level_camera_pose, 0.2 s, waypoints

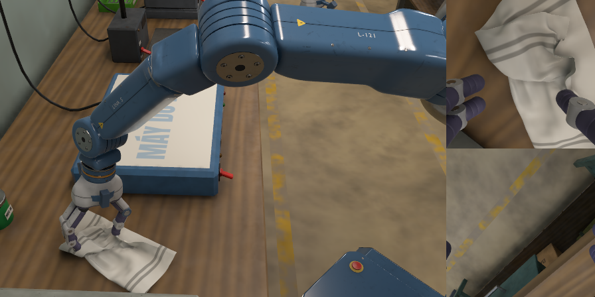R 279 607 1278, 0 100 0, -73 0 -68, 126, tips 0 -75 146, 12 74 147, -12 74 147. L -249 686 538, -18 97 -17, 82 24 52, 66, tips 0 42 146, 12 -41 147, -12 -41 147. Camera 1549, 1 65 76, 100 -1 0
R570652570500600500427500432126t500500500i500500500m500500500 L438672385482597483582524552066t500500500i500500500m500500500

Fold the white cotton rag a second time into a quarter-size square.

L437671382485598488590518539066t500501500
